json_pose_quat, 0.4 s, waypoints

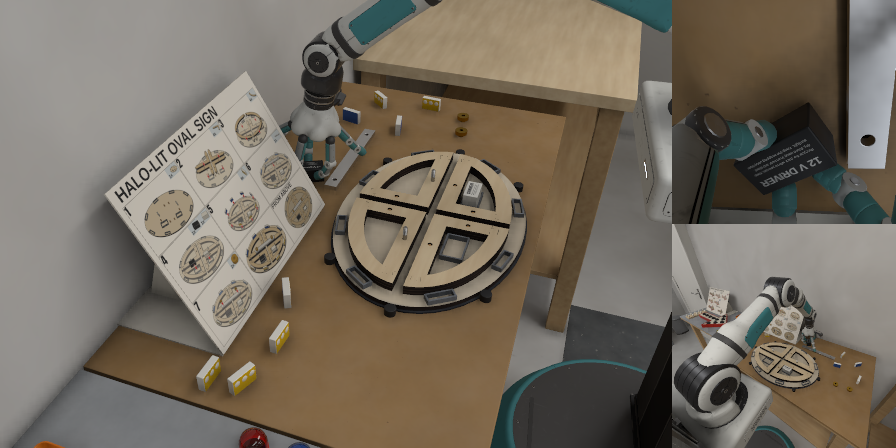R 756 -26 32, 15 -1 -99, -38 92 -7, 35, tips 0 -22 146, 115 -38 127, 16 23 147, -16 23 147, -110 -36 130. Base. Camera 380 1117 786, 22 -77 -60, -96 -27 -1
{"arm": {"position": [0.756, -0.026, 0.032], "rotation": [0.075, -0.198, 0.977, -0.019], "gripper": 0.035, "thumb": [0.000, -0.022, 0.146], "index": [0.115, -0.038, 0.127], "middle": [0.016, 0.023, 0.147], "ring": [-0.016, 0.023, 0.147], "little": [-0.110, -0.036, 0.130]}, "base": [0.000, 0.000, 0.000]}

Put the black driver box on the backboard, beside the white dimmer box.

{"arm": {"position": [0.731, -0.029, 0.074], "rotation": [0.073, -0.177, 0.981, -0.018], "gripper": 0.021, "thumb": [0.000, -0.006, 0.137], "index": [0.118, -0.038, 0.123], "middle": [0.011, 0.011, 0.142], "ring": [-0.012, 0.011, 0.142], "little": [-0.112, -0.036, 0.129]}}
